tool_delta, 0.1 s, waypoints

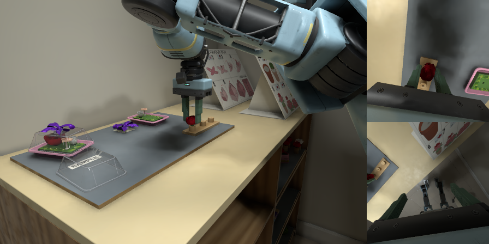R 371 -39 835, 0 100 0, 90 0 43, 110. L 26 200 733, 1 100 1, -82 0 58, 32. Base. Camera 259, 0 28 96, 100 1 0

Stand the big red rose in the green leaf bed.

R500500500 L500500496501501500499 B499500500
